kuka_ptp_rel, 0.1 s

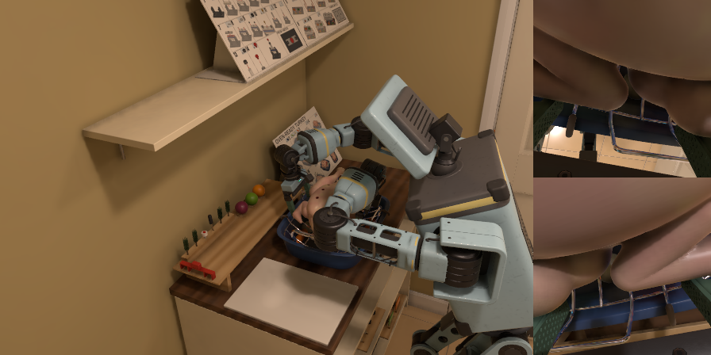R joints 124 26 -103 71 -74 96 -120, 566 -195 147, -21 -8 -98, 25 96 -13, 110. L joints 114 -7 -85 104 -100 89 101, 336 -149 147, 14 -16 -98, -17 -98 13, 110. Torso joints 431. Base. Camera 190 1228 1097, 29 -82 -49, -95 -30 -7

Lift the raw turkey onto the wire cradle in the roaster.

R: PTP_REL {A1 -0.87, A2 -0.09, A3 -0.18, A4 -0.42, A5 -0.26, A6 -0.49, A7 -0.27}
R: GRIP(109.9)
L: PTP_REL {A1 -0.70, A2 0.04, A3 -0.66, A4 -0.25, A5 -0.43, A6 -0.55, A7 -0.30}
L: GRIP(109.6)
